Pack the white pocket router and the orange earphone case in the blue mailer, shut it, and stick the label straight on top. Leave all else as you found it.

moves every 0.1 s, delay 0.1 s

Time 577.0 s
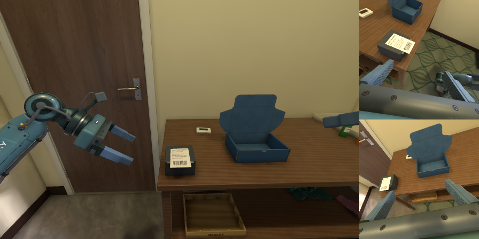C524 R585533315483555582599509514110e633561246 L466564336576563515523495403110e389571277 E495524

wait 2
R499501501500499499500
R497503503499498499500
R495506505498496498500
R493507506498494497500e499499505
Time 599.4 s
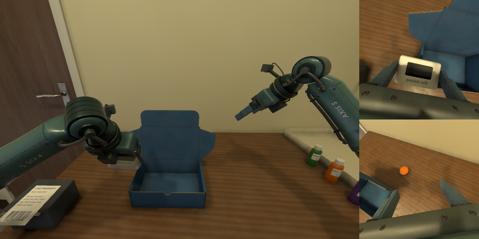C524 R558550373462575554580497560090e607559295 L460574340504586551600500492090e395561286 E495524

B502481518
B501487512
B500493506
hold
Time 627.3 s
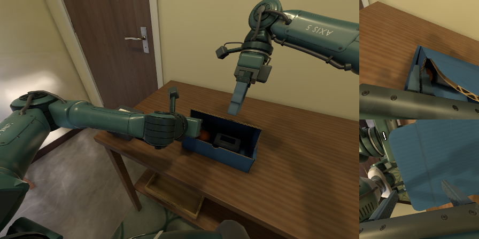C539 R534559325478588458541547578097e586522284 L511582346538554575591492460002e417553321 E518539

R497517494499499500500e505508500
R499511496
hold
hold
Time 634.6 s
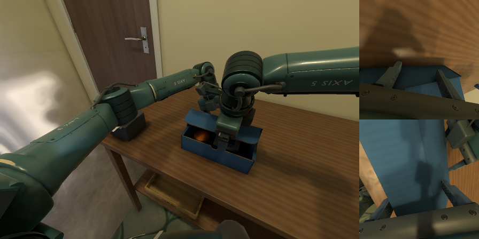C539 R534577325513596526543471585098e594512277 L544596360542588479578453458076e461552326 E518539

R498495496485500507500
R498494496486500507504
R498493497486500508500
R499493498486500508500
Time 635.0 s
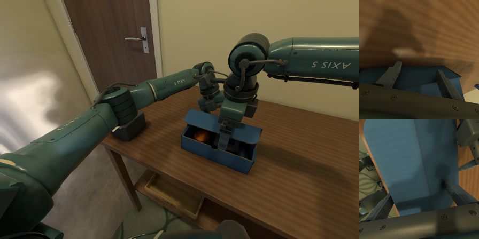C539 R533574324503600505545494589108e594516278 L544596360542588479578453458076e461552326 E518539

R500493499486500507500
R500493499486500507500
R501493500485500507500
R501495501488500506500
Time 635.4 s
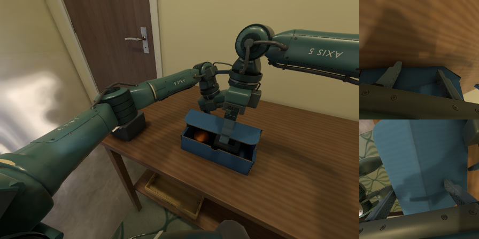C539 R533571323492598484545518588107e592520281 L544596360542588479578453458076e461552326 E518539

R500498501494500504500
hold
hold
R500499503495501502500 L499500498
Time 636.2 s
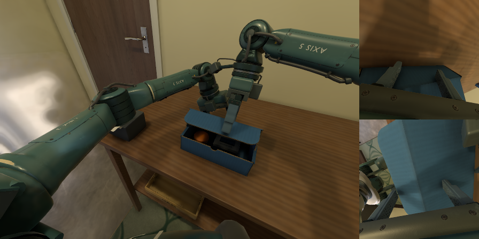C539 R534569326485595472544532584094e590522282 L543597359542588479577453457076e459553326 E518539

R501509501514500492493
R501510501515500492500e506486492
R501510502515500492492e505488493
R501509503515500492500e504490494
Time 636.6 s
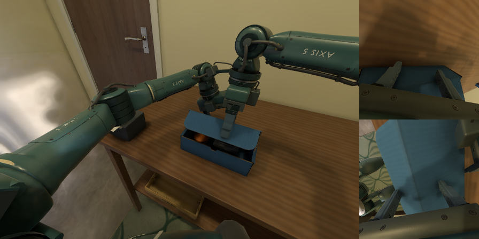C539 R534573326496600492546509588081e593517280 L543597359542588479577453457076e459553326 E518539

R501509503515500492490
R502509504515500492500
R502507505515500492490
R503506506516501492490
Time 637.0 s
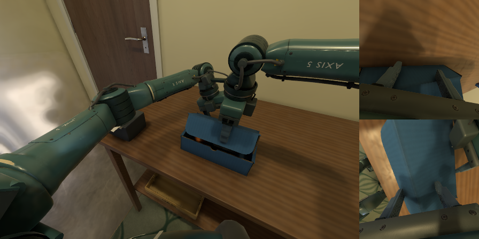C539 R534577327507599514545484588064e593514278 L543597359542588479577453457076e459553326 E518539

R503505505515501492500
R502503504509500495500
hold
hold
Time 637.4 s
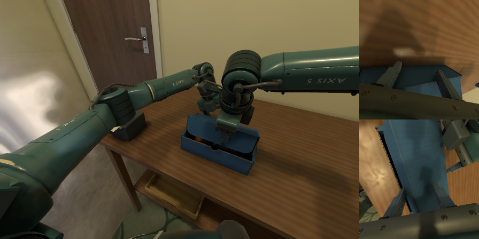C539 R535578329515594530543466583058e592511277 L543597359542588479577453457076e459553326 E518539

R501501502500501500492
hold
hold
hold
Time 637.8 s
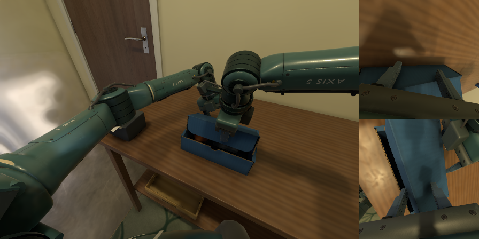C539 R535578329515594530544466583051e592511277 L543597359542588479577453457076e459553326 E518539

R500505501506500496500
R500510500512500493500
R499513498513500493500
R499513498510501494500
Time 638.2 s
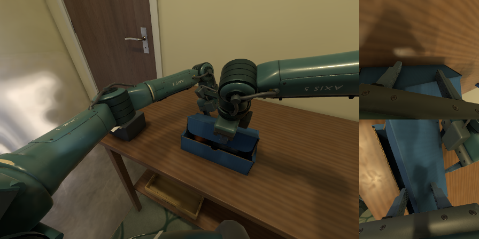C539 R535581328521589540541455579051e590510278 L543597359542588479577453457076e459553326 E518539

R499509498501501499500
R499505497492500505500
R498503496487500508500
R498503495485500507508
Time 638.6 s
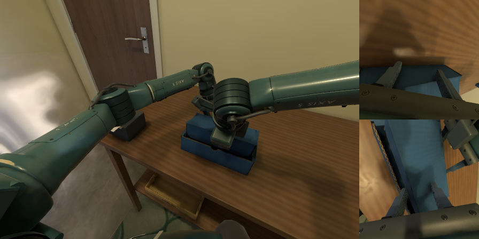C539 R534583327520590539542456580052e591512278 L543597359542588479577453457076e459553326 E518539

R497503494486500506500 L500500500
R497504494488500506511
R496508493488500507500
R497512494487500507504
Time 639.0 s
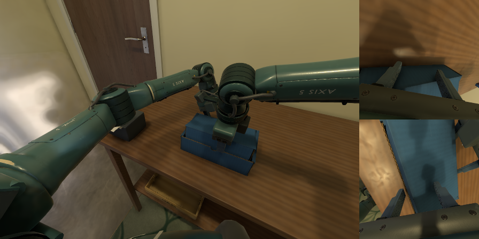C539 R533584325512597522545475586069e593516279 L543597359542588479577453457076e459553326 E518539

R498514495489500506500e502511503
R499513497492500505500
R499511498494500503500
R500510499496500502500
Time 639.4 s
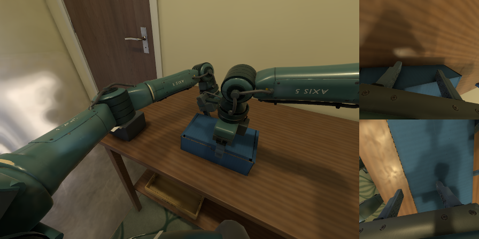C539 R532589323505599509546490588073e593520280 L543597359542588479577453457076e459553326 E518539

hold
R500504499498500501500
hold
hold
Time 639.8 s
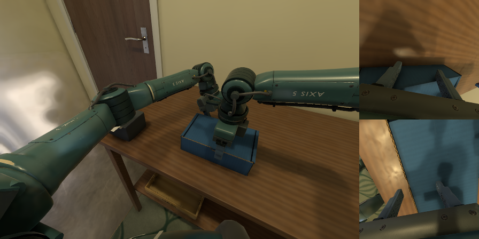C539 R532590323504600508546492588073e594520280 L543596359542588479577453457076e459553326 E518539

R500491499 L495486506
R500479499499500501482 L491472512501501500500
R504474504502500506500 L488467514504503500500
R510479509504499511461 L488471512507506500493
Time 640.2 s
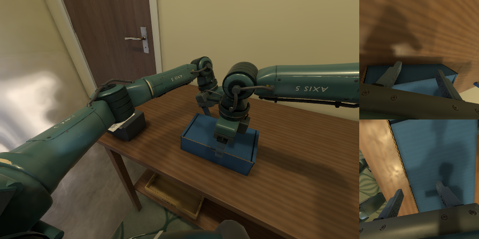C539 R532585323503600508546492588068e596518278 L540589362542589480577454456076e459548327 E518539

R521483516506499515500 L488480508511510500500
R531485521507499517460 L487488502513512501495
R539484523508499517500 L484492498514512501500
R541483523508499516473 L481492496514513501496
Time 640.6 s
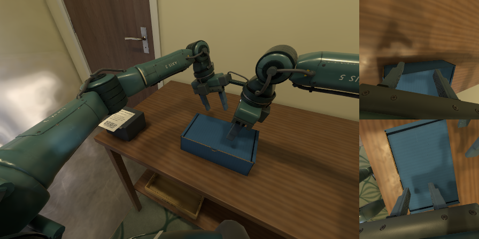C539 R543577331480597516547495588032e610524268 L535581364539591488569463438065e451544328 E518539

R540483522507498516500 L477492493514513501500
R539484521507498515500 L475493492514512500495
R533487518506499513500 L471494490514513500500
R523490513504500509500 L467494488514513501495
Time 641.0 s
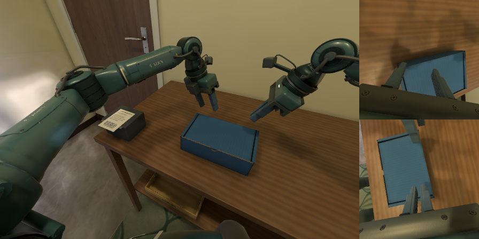C539 R559570340458587525546496589008e619531260 L525578362537593501556478420056e436543327 E518539

R512495507502500504500 L463495486514512501500
R503499502501500501500 L460496484514512501494
L456498482514513501500
L454499481514513501495
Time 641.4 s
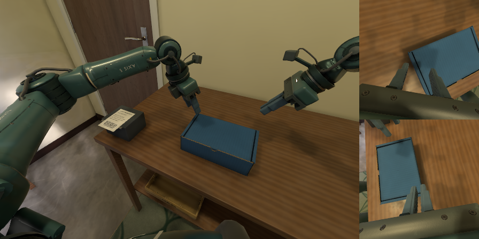C539 R564568343453584528546496589008e620532259 L506576355538591516538500408045e416543321 E518539

L452501481513513501500
L452502482513513501495
L452502482514513501500
L453503483514513501496
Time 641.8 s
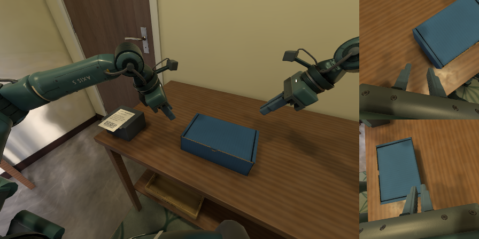C539 R564568343453584528546496589008e620532259 L488576348541588526522518404035e394544306 E518539

L454504485514512501500
L455504486514512501500
L456505487514513501500
L457504488514513501500
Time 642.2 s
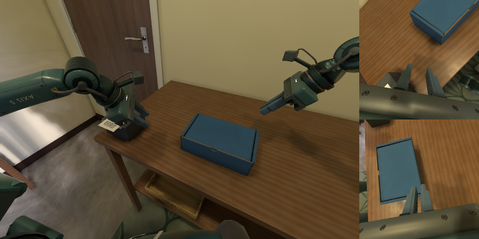C539 R564568343453584528546496589008e620532259 L468578341545582536504538408031e376542282 E518539

L458504489514512501500
L459504490514512501500e486489438
L460505491514513501500
R500500500 L460504491514513501500
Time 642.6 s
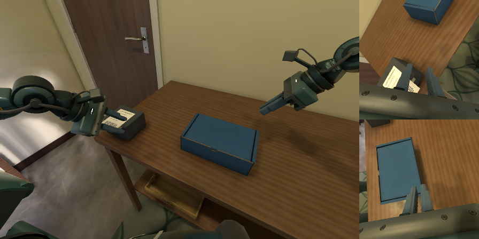C539 R564568343453584528546496589008e620532259 L451580336552574543488556418031e370537255 E518539

L460504492514512501500
L461503492514512501500
L467503493512510501500
L476503494509508501500
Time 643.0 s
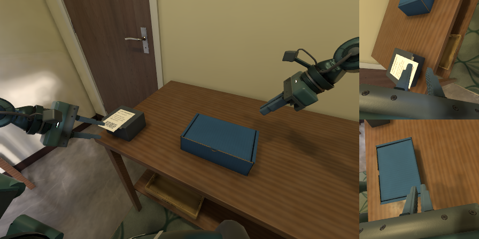C539 R564568343453584528546496589008e620532259 L434581333560565547474571434031e370538237 E518539

L487502497
L496501499501502501500
L500500500
hold
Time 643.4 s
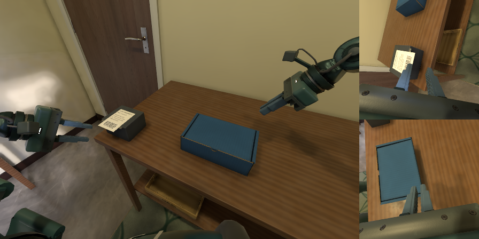C539 R564568343453584528546496589008e620532259 L429582332562563547470575440031e371540235 E518539

L501501502
L505506511
L510512521
L513513526
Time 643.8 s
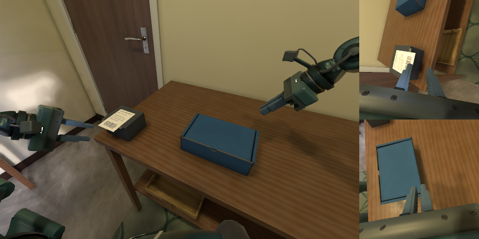C539 R564568343453584528546496589008e620532259 L431583335562563547470574440031e370540241 E518539

L513511526
L511507522
L508503517500500500500
L504500509
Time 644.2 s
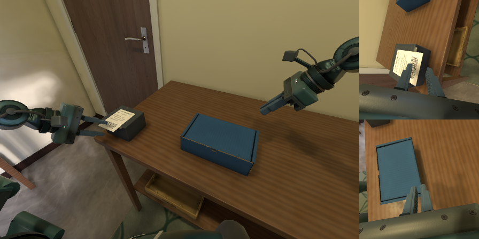C539 R564568343453584528546496589008e620532259 L436587345562563547470574440031e369540253 E518539

L501500503
hold
hold
L500500500500500500469
hold
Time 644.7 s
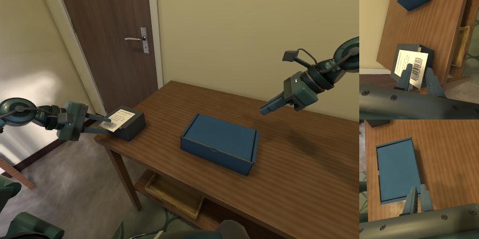C539 R564568343453584528546496589008e620532259 L437587346562563547470574440030e369540254 E518539

hold
hold
hold
hold
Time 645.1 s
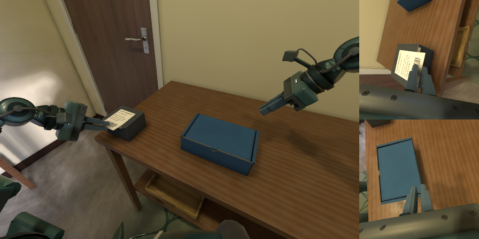C539 R564568343453584528546496589008e620532259 L436586346562562547470575441006e369540254 E518539

L501505502
L501497502e500504502
L501488502
L501483501
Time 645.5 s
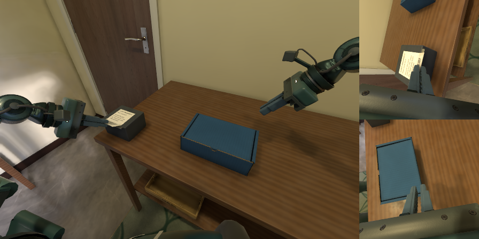C539 R564568343453584528546496589008e620532259 L436583346562562548470575441000e369540253 E518539

L500477499
L500475499
L501476501
L501476501
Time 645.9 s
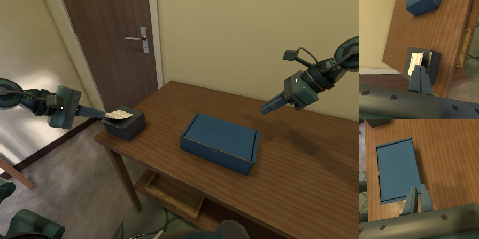C539 R564568343453584528546496589008e620532259 L437573347562563547470574440000e369540253 E518539

L500476501
L500477500
L501480500
L501488500
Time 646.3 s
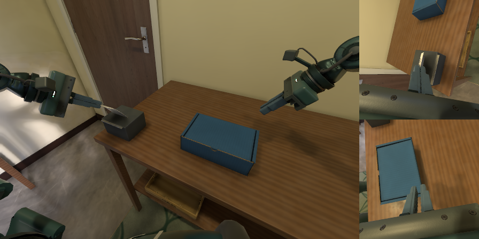C539 R564568343453584528546496589008e620532259 L437563347562563547470574440000e369540254 E518539

hold
hold
hold
L514497501501501499500
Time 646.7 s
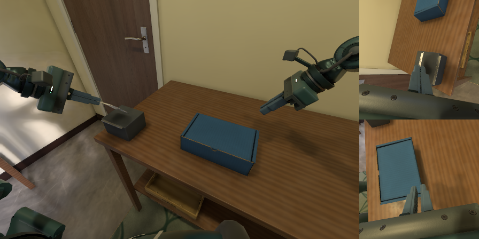C539 R564568343453584528546496589008e620532259 L437562347562563547470574440000e369540254 E518539

L530495502
L542493502501500499500
L548493501502500499500
L551493501502500499500
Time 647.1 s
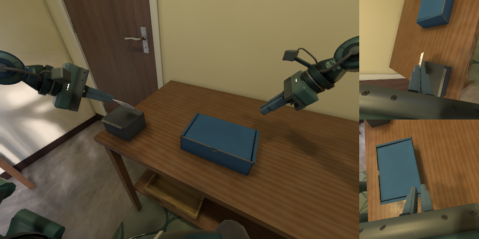C539 R564568343453584528546496589008e620532259 L453559348563561548471576442000e371539264 E518539

L552494501502500499500
L551495501502500499500
L551497500
Re500501500 L551499498501500499500e522501545
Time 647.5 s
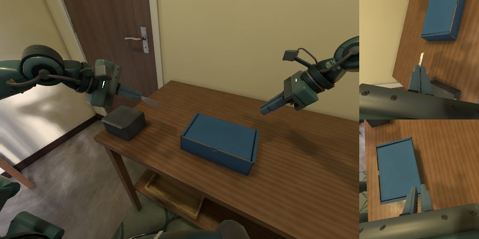C539 R564568343453584528546496589008e620532259 L475557348563559550471578444000e377541283 E518539

Re500497499 L552500497502500498500e525499545
L551501496e529500544
L551504494502500499500e534501543
L550506492502500499500
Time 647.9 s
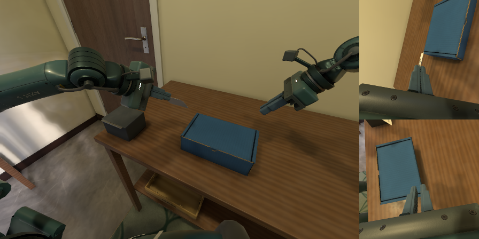C539 R564568343453584528546496589008e620531259 L497558346564557551472580446000e390541302 E518539

L549508489503500498500
L547511485503500498500
L546512482503500498500
L543512479503500499500
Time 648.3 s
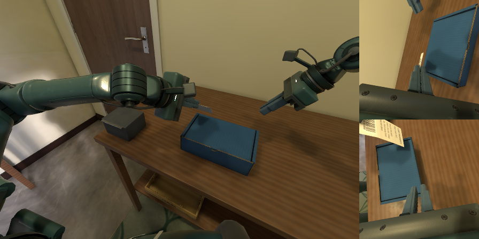C539 R564568343453584528546496589008e620531259 L518562340566553553474582450000e407545317 E518539

L539513478503500499500
L530512480502500499500e534508515
L520509485502500498500
L510504491
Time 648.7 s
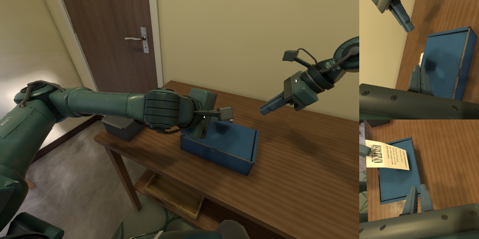C539 R564568343453584528546496589008e620531259 L531567332567550556476585453000e423549324 E518539

hold
L500500500
hold
hold
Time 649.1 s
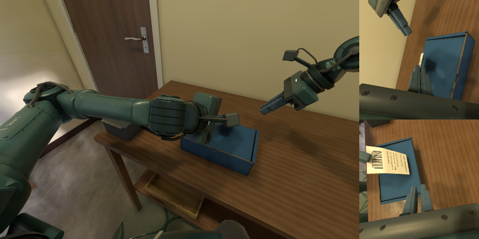C539 R564568343453584528546496589008e620531259 L532567331567549556476585453000e424549324 E518539

L500500500
L500506500
L500516500
R494504501 L499522500
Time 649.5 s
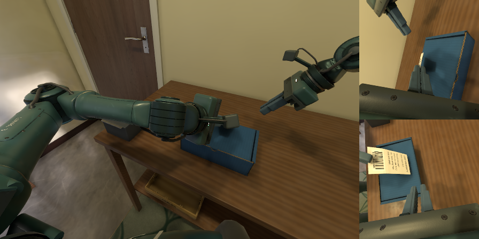C539 R564568343453584528546496589008e620531259 L532570331567549556476585453000e424551324 E518539

R482510502 L499522499
R470517503 L498519498
R463522504 L498515497
R461523505 L498513496
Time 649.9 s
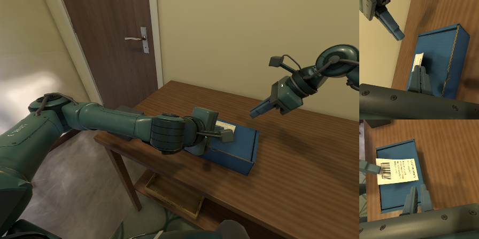C539 R553575344453584527546496589008e617533263 L531578330567549556476585453000e423557322 E518539

R462523506 L498513496
R467522507 L498512497
R475519508 L499512497
R485516507 L499510498
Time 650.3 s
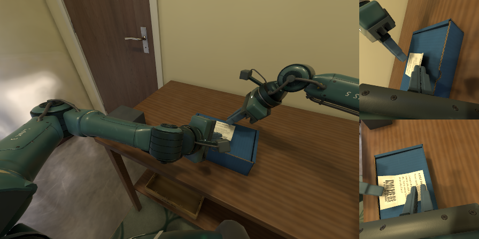C539 R539584346453584527546497589008e610536271 L531584329567549556477585453000e422560321 E518539

R493514504
R499509501
R500504500
hold
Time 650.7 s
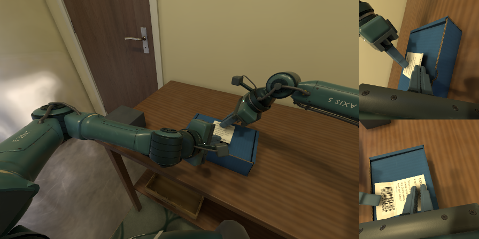C539 R537587348453584528546496589008e609538273 L530585329567549556476585453000e422561321 E518539

hold
hold
L500500500499500501514
L500499500499500500500
L500498499
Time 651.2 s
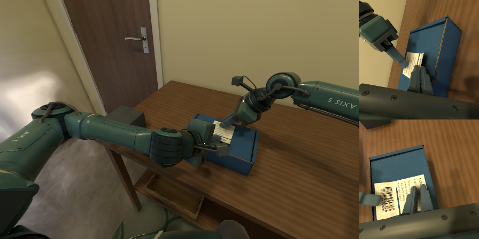C539 R537587348453584528546496589008e609538272 L530585329566550555475585453011e422561321 E518539

L496498491
L492498483499501500500e497497499
L490494483495500503500
R500502500 L491488485491499505500
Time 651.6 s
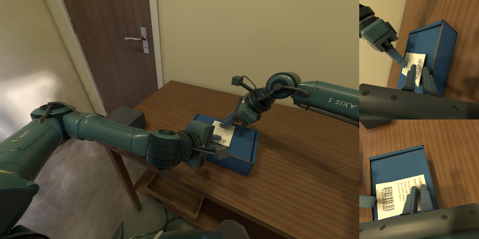C539 R537587348453584528546496589009e609538272 L528584324567551554475584452014e421559322 E518539

R500498500 L494485488487498504500
R499494498 L495485492485496503508
R493491487e504489495 L494487497486492500500
R488494477 L492489501487490498513
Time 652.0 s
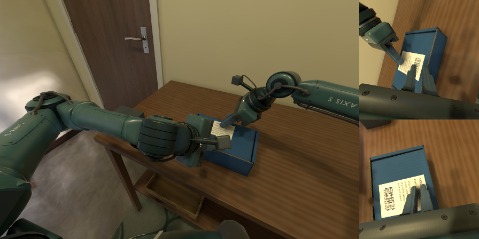C539 R536585347453584528546497589008e609536272 L525578320561564546474572436019e423553323 E518539

R489500479 L490491504487489496500
R494506487 L489491507487488496506
R498509495 L487491509487488496500
R500509499 L485490512487488496505
